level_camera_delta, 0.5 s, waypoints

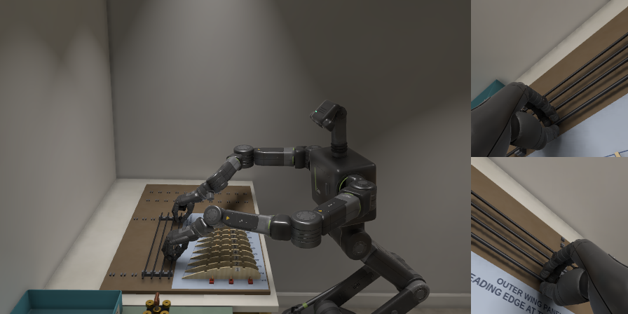R -201 783 1561, -24 97 0, -97 -24 -3, 1, tips 15 39 124, 24 56 125, 7 55 125, -10 40 63, -21 40 57. L -190 783 1273, -24 97 -1, 97 24 3, 1, tips 15 -39 124, 24 -55 125, 6 -55 125, -10 -40 63, -21 -39 56. Base. Camera 820, 1 31 95, 100 -4 0

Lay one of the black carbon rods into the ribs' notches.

R500479500499499500499t501513495i499496498m499493497r500500495l500501497 L501480500500500500499t501488496i499506498m500505498r500499495l500499497 B500500501
